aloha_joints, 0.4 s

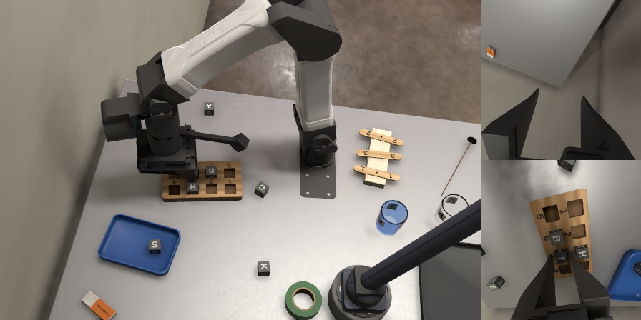R joints 14 9 116 56 90 10, 300 -231 31, -1 -1 -100, -8 100 -1, 30. L joints -17 -23 126 46 72 -9, 319 329 129, 57 -15 -81, 1 98 -18, 75. Camera 217 345 973, 0 -54 -84, -100 -4 3
[-0.290, -0.408, 2.192, 0.798, 1.255, -0.155, 1.00, 0.251, 0.157, 2.024, 0.974, 1.574, 0.170, 0.40]

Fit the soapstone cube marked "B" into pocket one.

[-0.290, -0.408, 2.192, 0.798, 1.255, -0.155, 1.00, 0.251, 0.152, 2.002, 1.011, 1.574, 0.170, 0.40]
